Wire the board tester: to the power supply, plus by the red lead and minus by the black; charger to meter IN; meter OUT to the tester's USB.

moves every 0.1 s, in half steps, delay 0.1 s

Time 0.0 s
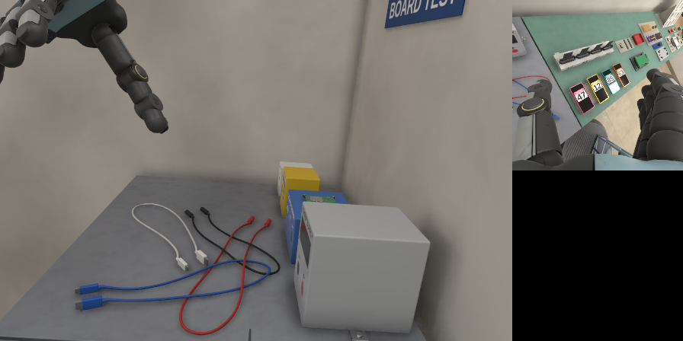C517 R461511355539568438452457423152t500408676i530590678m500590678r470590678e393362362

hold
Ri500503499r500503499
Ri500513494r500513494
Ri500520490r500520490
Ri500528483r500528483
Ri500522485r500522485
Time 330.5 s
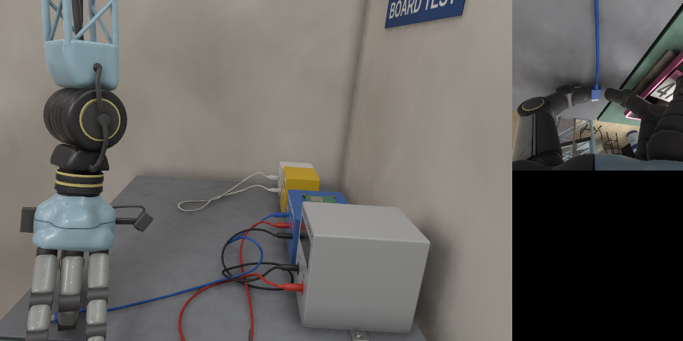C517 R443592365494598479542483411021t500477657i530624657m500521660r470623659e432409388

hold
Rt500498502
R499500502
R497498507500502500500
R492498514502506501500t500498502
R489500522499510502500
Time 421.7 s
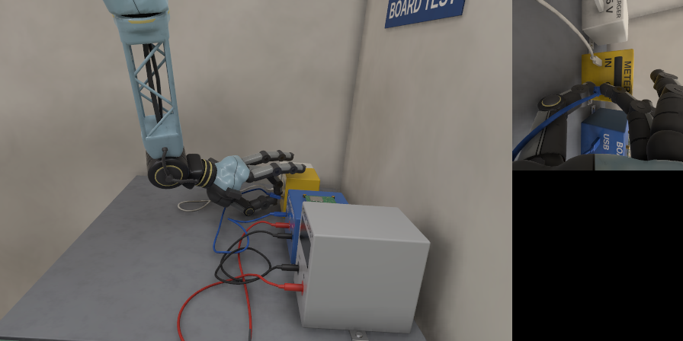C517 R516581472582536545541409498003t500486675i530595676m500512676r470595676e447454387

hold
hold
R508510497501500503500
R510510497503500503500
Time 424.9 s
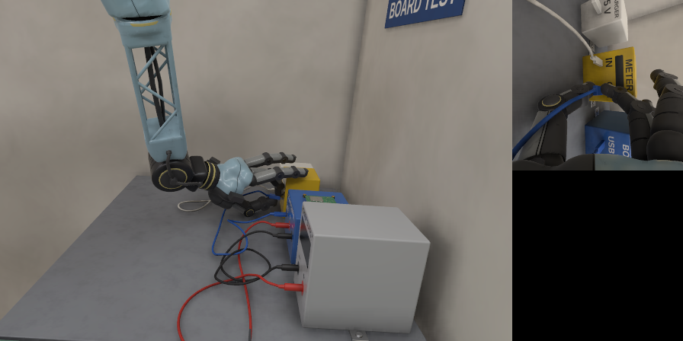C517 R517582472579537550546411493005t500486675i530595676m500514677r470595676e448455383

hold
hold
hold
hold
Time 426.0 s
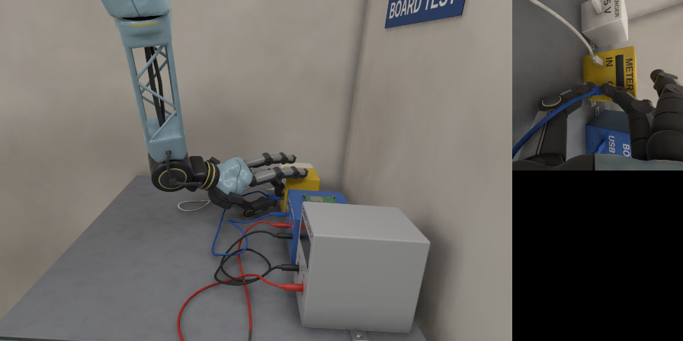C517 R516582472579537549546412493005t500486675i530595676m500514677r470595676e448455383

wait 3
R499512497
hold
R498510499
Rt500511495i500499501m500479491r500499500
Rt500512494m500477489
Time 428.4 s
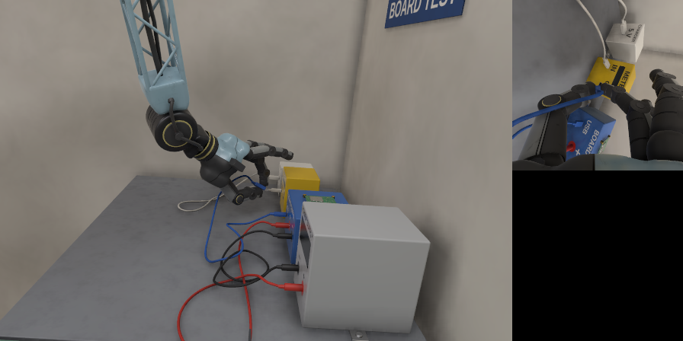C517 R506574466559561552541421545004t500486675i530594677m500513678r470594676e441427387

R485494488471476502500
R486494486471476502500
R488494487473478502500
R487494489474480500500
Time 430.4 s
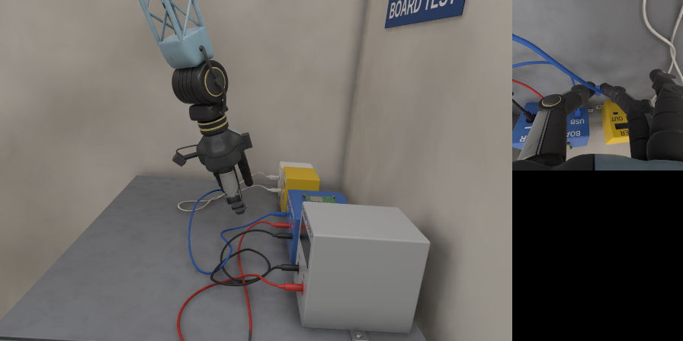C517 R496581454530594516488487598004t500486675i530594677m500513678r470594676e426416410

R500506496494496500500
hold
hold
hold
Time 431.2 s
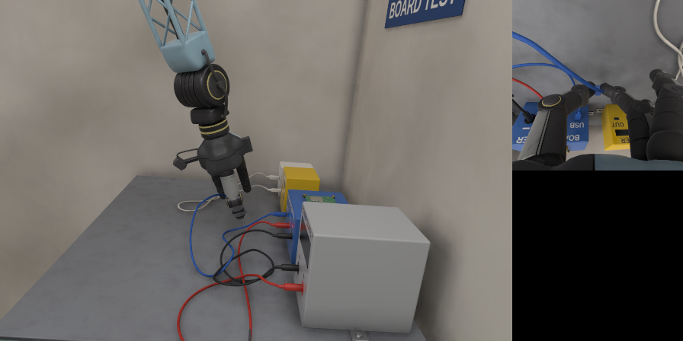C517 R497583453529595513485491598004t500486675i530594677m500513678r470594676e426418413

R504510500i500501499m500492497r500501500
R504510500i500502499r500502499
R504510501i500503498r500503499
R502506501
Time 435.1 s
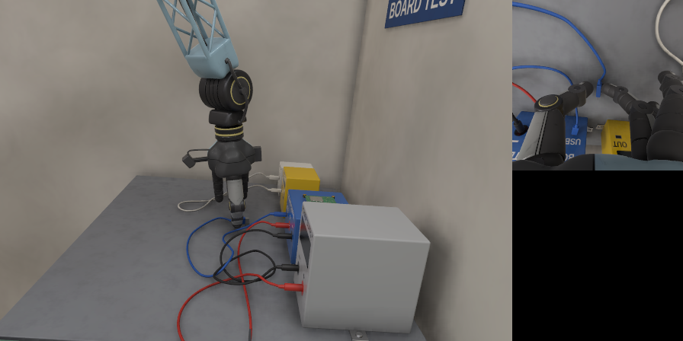C517 R495587453509600504482498598013t500481676i530613666m500517678r470614666e435427402

Ri500508494r500507494
Ri500505496r500505496
Ri500502498
R500500500i500502498r500504496
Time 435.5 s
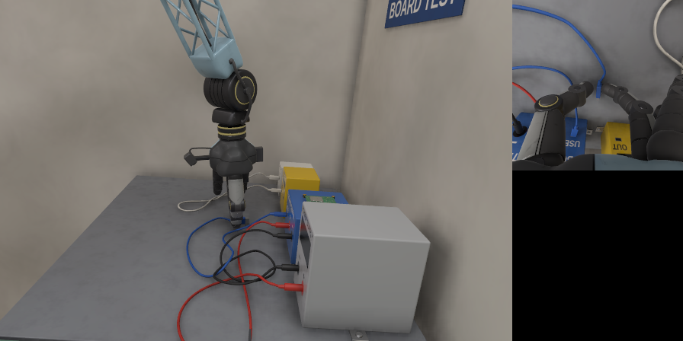C517 R495587453508600504482498598013t500481676i530623659m500517678r470622660e435428402

hold
R500502500
hold
hold
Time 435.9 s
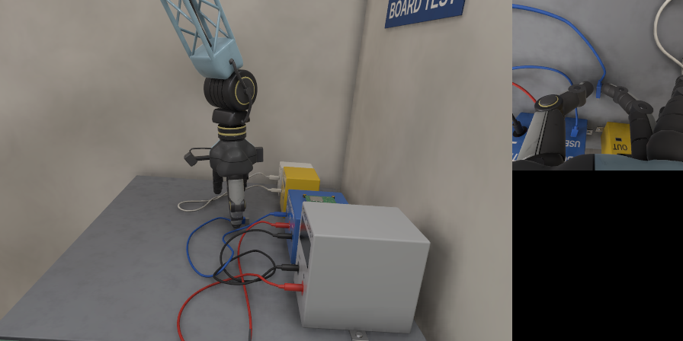C517 R495587453508600504482498598013t500481676i530625657m500517678r470624657e435428402

hold
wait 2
R500502500
R500504500
R500504500
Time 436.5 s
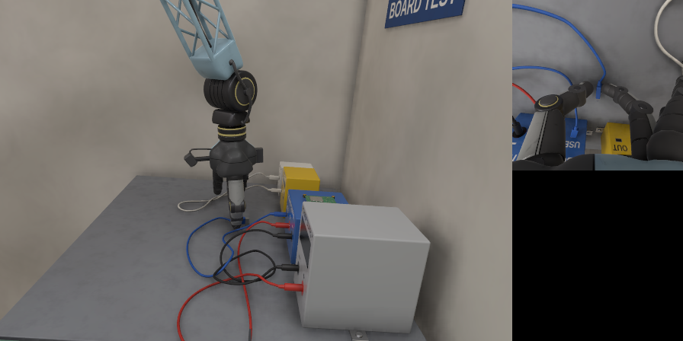C517 R495588453508600504482498598013t500481676i530625657m500517678r470624657e436428402

R500500500
hold
hold
hold
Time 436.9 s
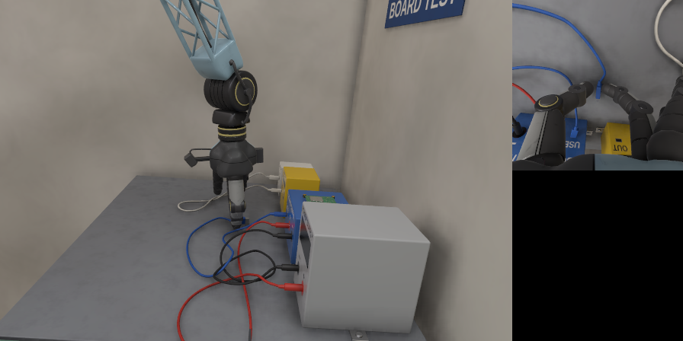C517 R495588453508600504482498598013t500481676i530625657m500517678r470624657e436428402

hold
hold
Rt500503500m500497500
Rt500505500m500495500
Rm500495500
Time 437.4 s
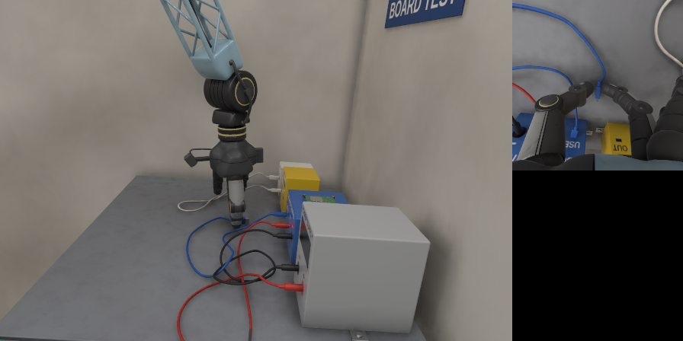C517 R495588453508600504482498598009t500483676i530625657m500515678r470624657e436428402

Rt500505500m500495500
Rt500501499i500499501m500496498r500499501
R500502500t500503498i500494505m500491496r500494505
Rt500503498i500493506r500493506
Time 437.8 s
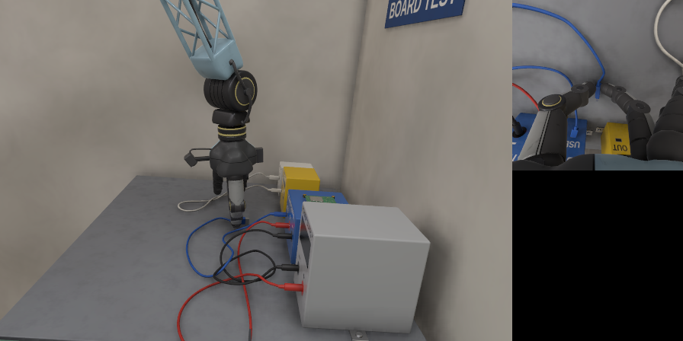C517 R495588453508600504482498598005t500485676i530623658m500513678r470623658e436428402

Rt500505499i500492506m500491497r500492506
R499500502t500505499i500492506r500492506
Ri500492506r500492506
Ri500492505r500492505
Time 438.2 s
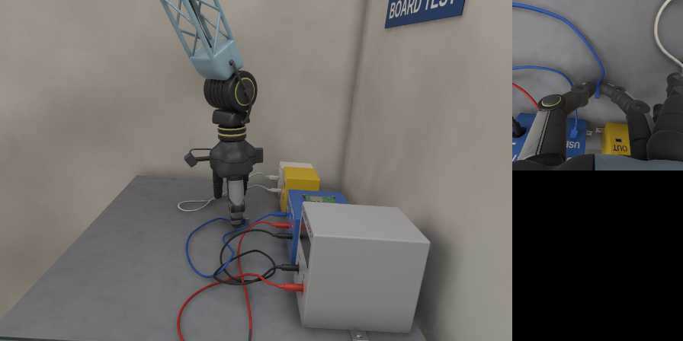C517 R495588453508600504482498598005t500485676i530613666m500513679r470613666e435428402

Ri500492505r500492505
Ri500492505r500492505
Ri500492504r500493504
hold
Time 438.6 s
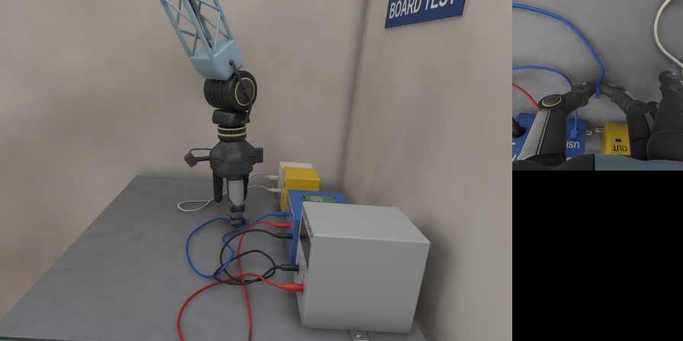C517 R495588453508600504482498598005t500485676i530603672m500513679r470604672e435428402

hold
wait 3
R500498500t500505498i500500501m500490496r500498501
R500496500t500506498i500498502m500489495r500496502
R500492500i500496502m500488495r500495502
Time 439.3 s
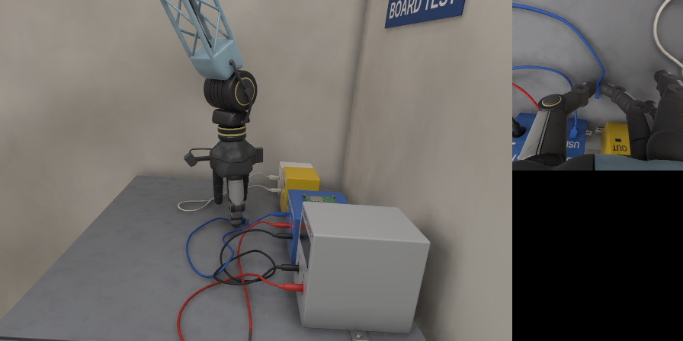C517 R495587453508600504482498598004t500486676i530600674m500513678r470600674e435428402

R503490499r500496502
R503486499i500497501
R502484501
R502482501
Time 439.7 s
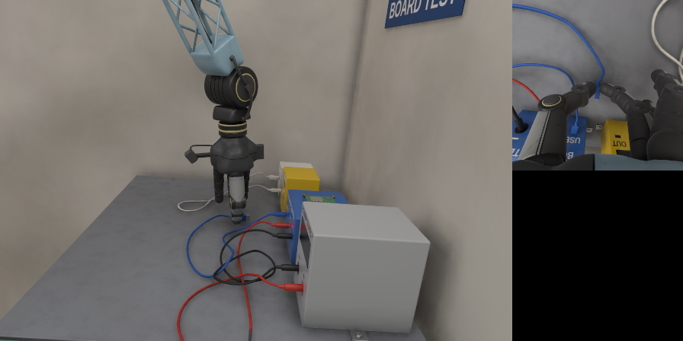C517 R495585453508600504482498598004t500486676i530596676m500513678r470596676e435426401

R504484501
R502490501i500499501r500499501
R500496500
hold
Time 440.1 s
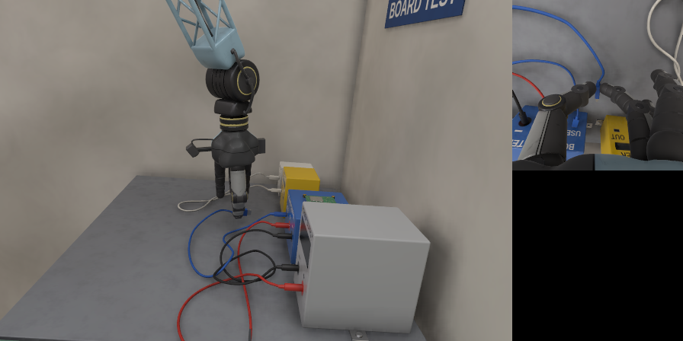C517 R496582454508600504482498598004t500486676i530595676m500513678r470595676e435424401

hold
R508488501504502500500
R517476505511504500500
R523466507516506502500
R527462508518506503500
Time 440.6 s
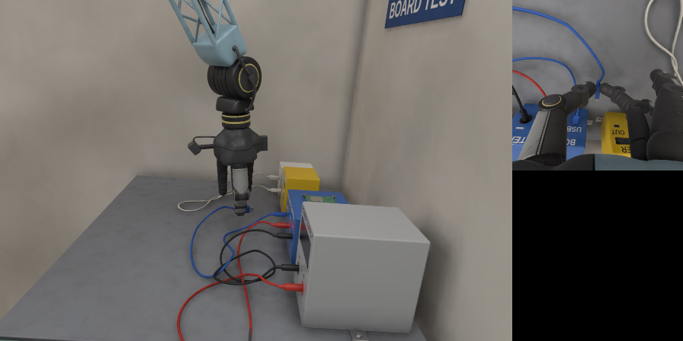C517 R498579454508599509484493598004t500486676i530595677m500513678r470595677e436423395

R529456509523506503500
R529452509525506503500
R532450506526506504500
R534452507530506506500
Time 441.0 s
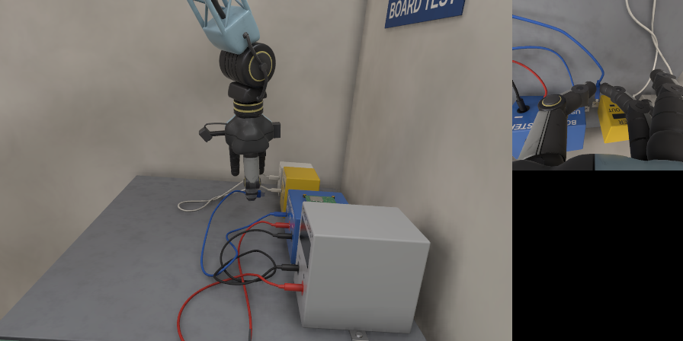C517 R505569457508597524489477597004t500486676i530595677m500513678r470595677e440421380

R535458505532504506500
R539464505530504506500
R543474506528506505500
R544486509526506504500
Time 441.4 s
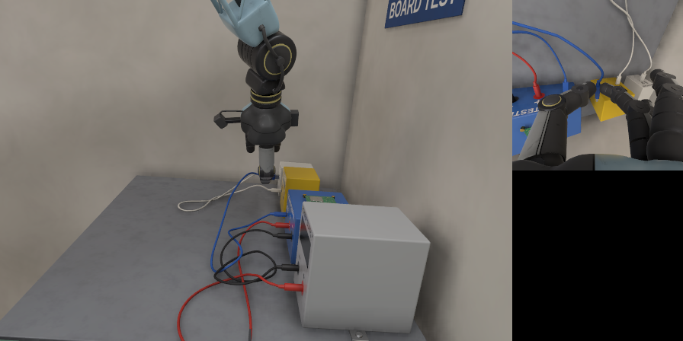C517 R513560458506590544493456590004t500486676i530595677m500513678r470595677e445427361

R546498508525504503500
R547506506521504502500
R541510505517504500500
R532510506513504499500
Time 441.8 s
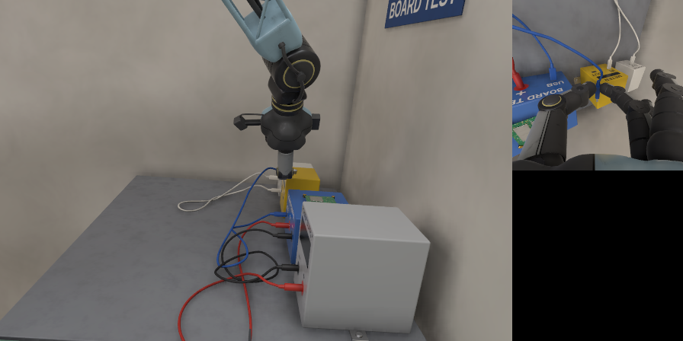C517 R523559460506582557497443582004t500486676i530595677m500513678r470595677e449441352

R518506503509504499500
hold
hold
hold
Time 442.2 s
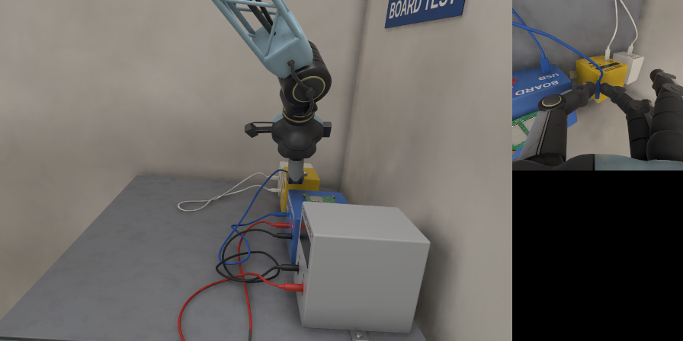C517 R526560460508578562499438579004t500486676i530595677m500513678r470595677e450445350

hold
hold
R499502502
R502506507
R501508509t500505498m500489495
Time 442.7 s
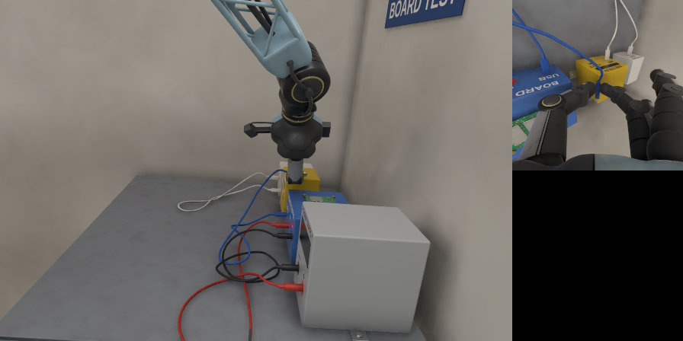C517 R526561461508578562499438579004t500486676i530595677m500513678r470595677e450445351

R502506507
R501504503m500490496
R501502503i500500499r500500499
R501502503i500501499r500501499
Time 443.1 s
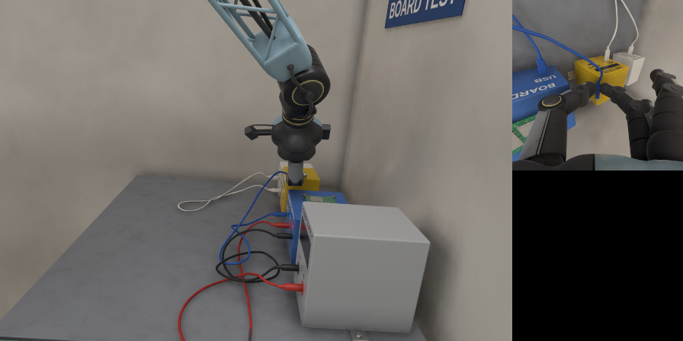C517 R526562462508578562499438579004t500486676i530595677m500513678r470595677e450446352

R501502503
R499504502
R499504502
R499502504
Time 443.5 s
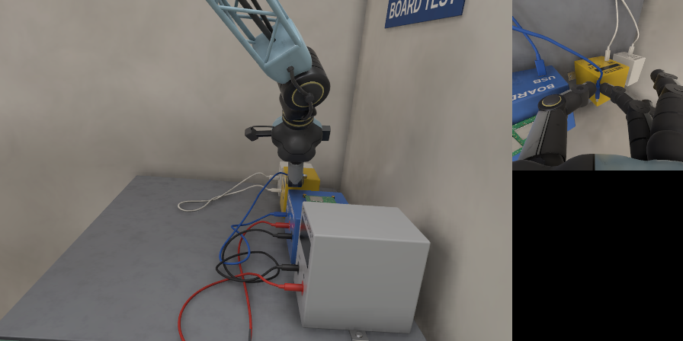C517 R527563463508578562499438579004t500486676i530596676m500513678r470596676e450447352

R500502504
R500500500
hold
hold
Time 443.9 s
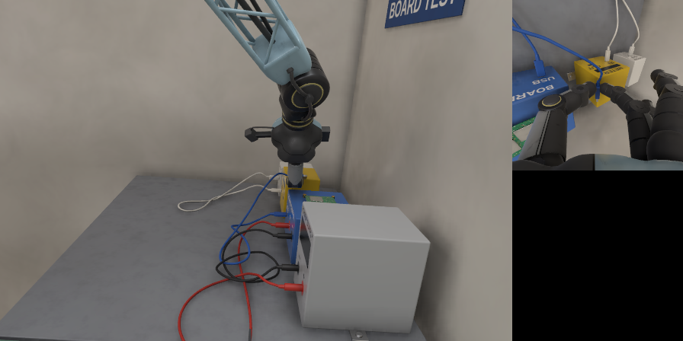C517 R527563463508578562499438579004t500486675i530596676m500513678r470596676e450447352

hold
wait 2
R499500502499500497500
R499500504500502496500
R499502504500504494500
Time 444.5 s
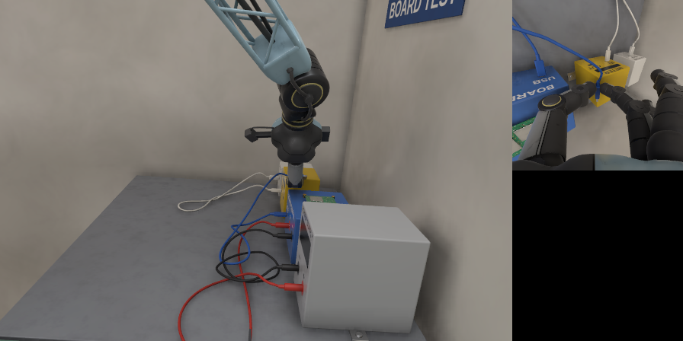C517 R527563463509579561498439579004t500486675i530596676m500513678r470596676e450446352

R499504504501506492500
R496504505500508489500
R496504505501510487500
R496506505501512486500
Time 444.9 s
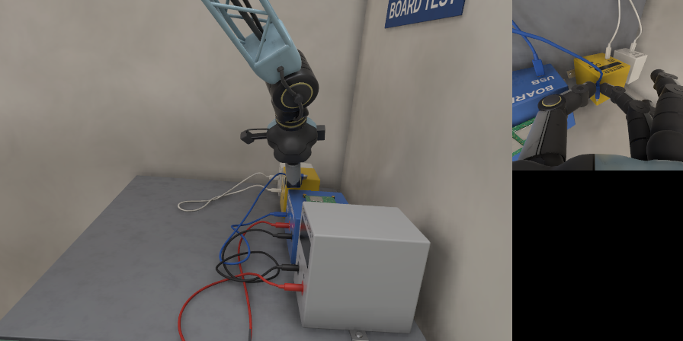C517 R526563463517578561498439579004t500486675i530596676m500512678r470596676e449442352

R496506505501512486500
R496506505500512485500
R496506505500512485500
R496506505500512485500
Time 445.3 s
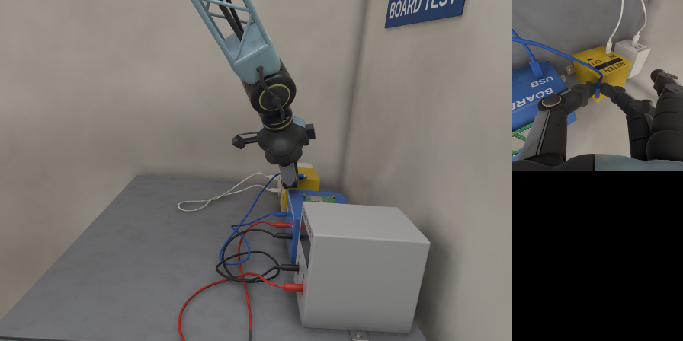C517 R526564464531575559498439579004t500486676i530596676m500512678r470596676e448436356

R496506505501510486500
R497504503501506492500
R499504502
hold
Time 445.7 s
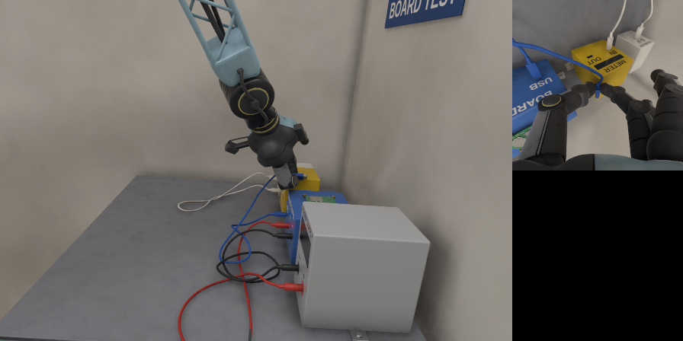C517 R526564464540571557498438579004t500485676i530596676m500512678r470596676e447433359

hold
R499504504500504494500
R496504505500510489500
R496504505499510487500
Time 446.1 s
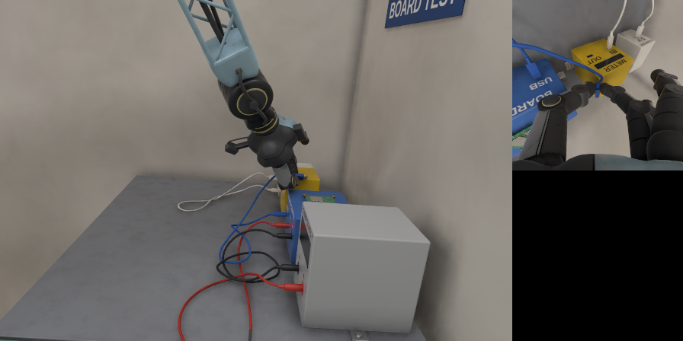C517 R526564464544570557498438578004t500485676i530596676m500512678r470596676e446431363

R496506505499510487500
R496506505501510487500
R496506505501510487500
R499504504501512487500
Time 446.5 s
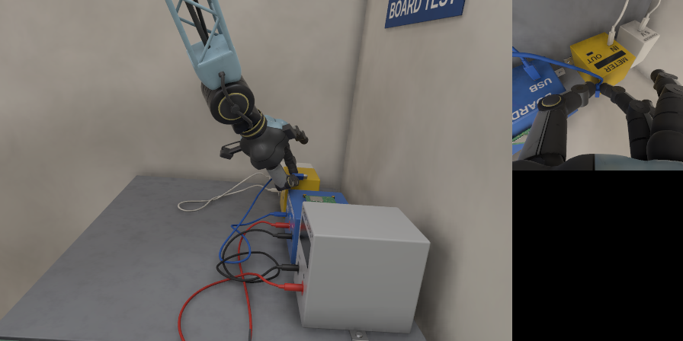C517 R526564464554565553498438579004t500485676i530596676m500512678r470596676e445428370

R498504506501510487500
R499504504499506491500
hold
hold
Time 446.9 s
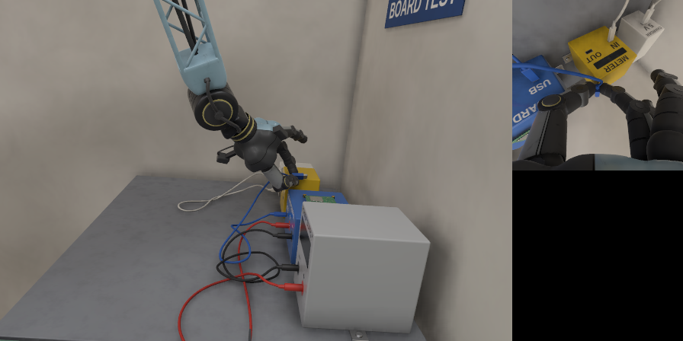C517 R525565464562561550498438579004t500485676i530596676m500512678r470596676e444428376

R498500499t500506498i500502499m500489496r500502499
R499496497t500510496i500503499m500484493r500503499
R497490492t500511496i500501500m500482492r500501500
R492486488i500499501r500499501
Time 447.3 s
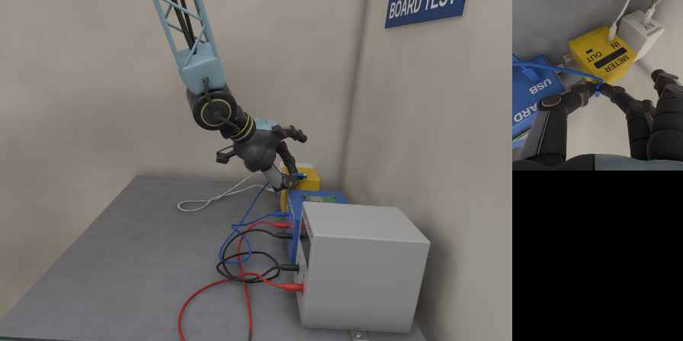C517 R525564464562561550498438579003t500485676i530598675m500512678r470598675e443426375

R477484487506504500500i500497501r500497501
R465488490514508501500
R452498496520510504500
R446504500526510506500
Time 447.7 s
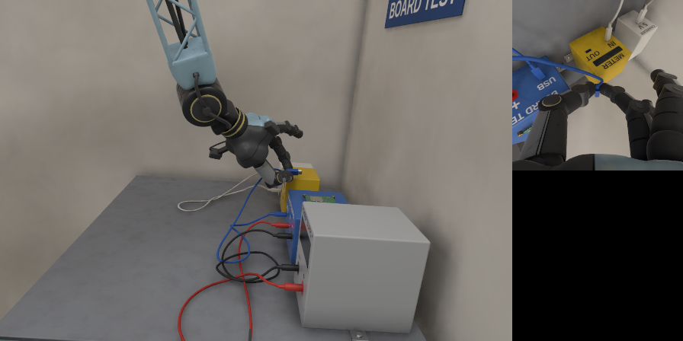C517 R519561462563558551501433574003t500486676i530595676m500512678r470595676e444425370

R452510502531512508500
R462512504532512511500
R474516507533510513500
R484518507535508514500e524584417
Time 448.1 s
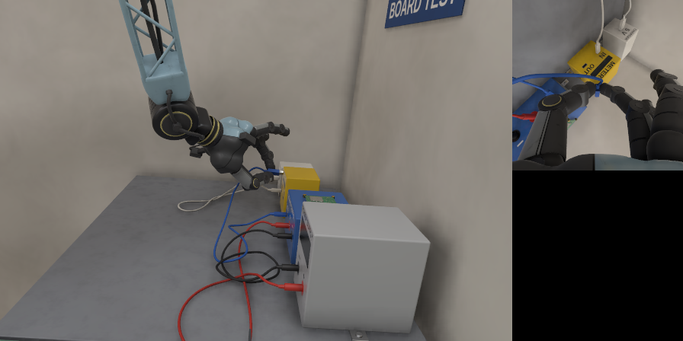C517 R510563463565550557512419557003t500486676i530595676m500512678r470595676e448435357

R493522506536506517500e522600412
R502524505536504517500e516608412
R505528509535500516500
R507530509535498516500
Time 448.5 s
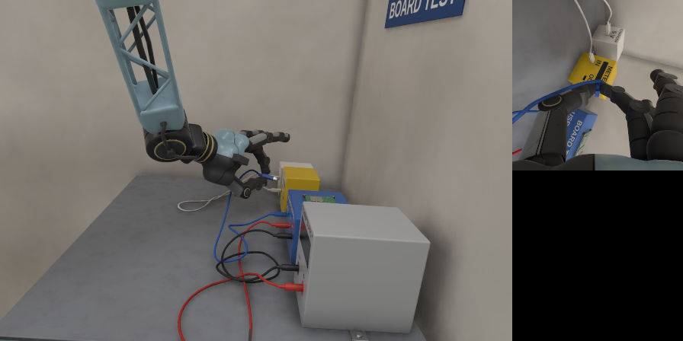C517 R509567465563541566525409534003t500486676i530595676m500512678r470595676e451456340

R507530509533496515500
R508532507531494514500
R507530509527494513500
R506528507525496512500
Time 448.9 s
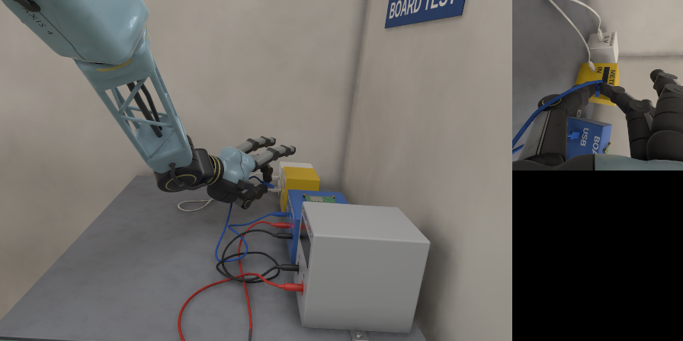C517 R510573467557531576534407513003t500486676i530595676m500512678r470595676e448481326

R503524508522496509500
R505522504519496507500e467604463
R504514501e477566476
Re489528489
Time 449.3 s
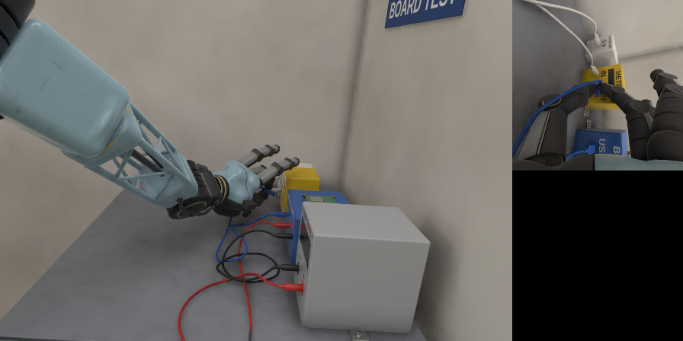C517 R512578469554524581540408500003t500486676i530595676m500512678r470595676e442500320

hold
hold
hold
R503500503502498501500t500513494i500499500m500481491
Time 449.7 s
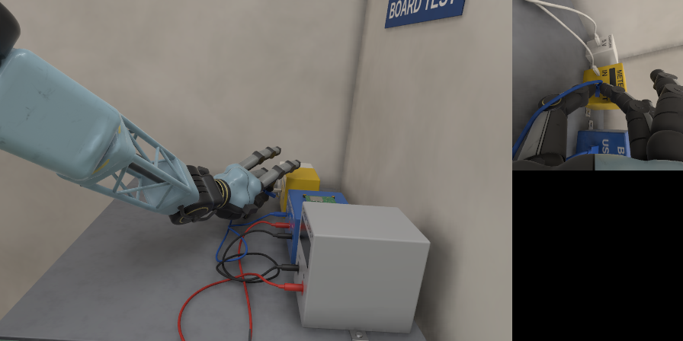C517 R512578469553523581540408500003t500486676i530595676m500512678r470595676e442501319

R507502505504496501500m500480490
R509502504
R507500505m500480491
R502500505
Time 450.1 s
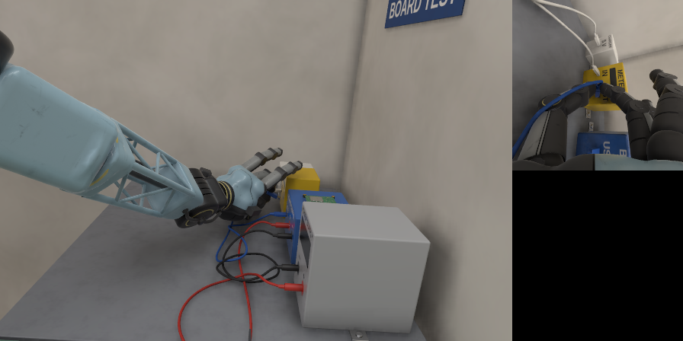C517 R513578469552522583541409499003t500486675i530594676m500512678r470595676e441505319

hold
hold
hold
R500498500
hold
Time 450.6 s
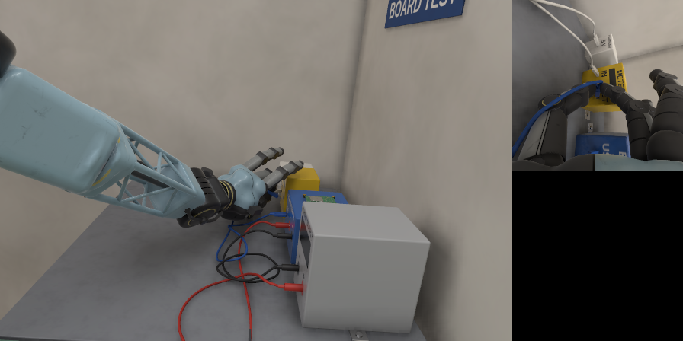C517 R513578470552522583541409499003t500486675i530594676m500512678r470595676e441505319

R501498498
R503498499
R504500500
hold
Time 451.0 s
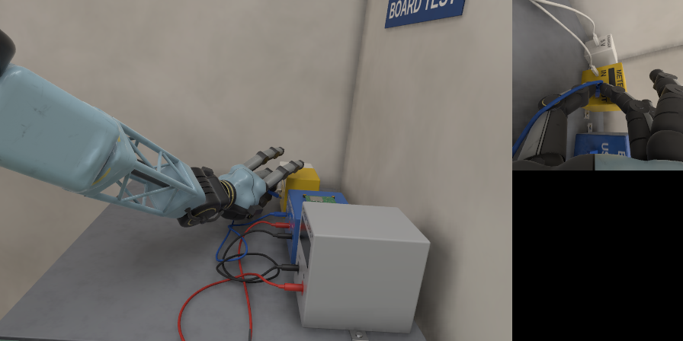C517 R514578470552522583541409499003t500486675i530594676m500512678r470595676e441505319

R502502501
R502500501
R504500501
hold
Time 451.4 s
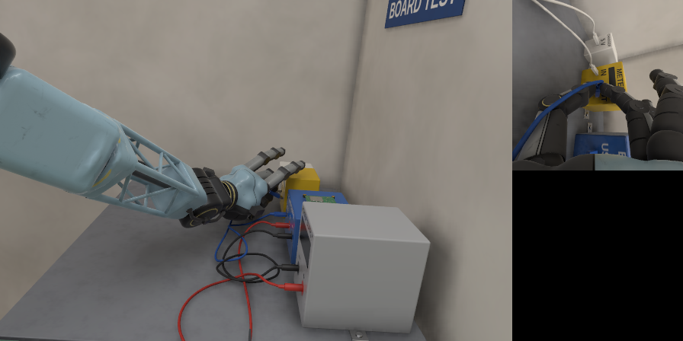C517 R514578470552522583541409499003t500486675i530594676m500512678r470595676e441505320

R502502501
R503502499
R504502500e503496503
R500500500e500500500
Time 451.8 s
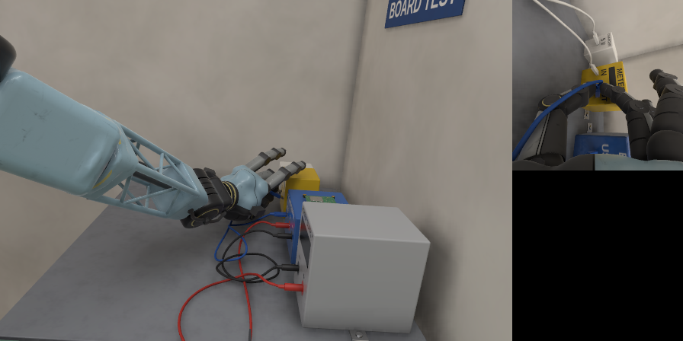C517 R515578470552522583541409499003t500486675i530594676m500512678r470595676e441505320

hold
hold
hold
hold
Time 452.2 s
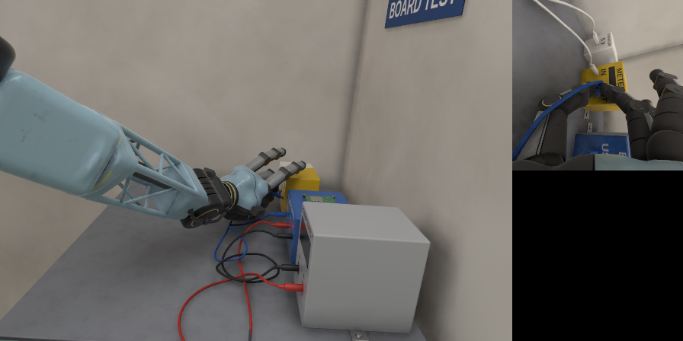C517 R515578470552522583541409499003t500486675i530594676m500512678r470595676e441506320

hold
hold
R502500501
hold
R503500499
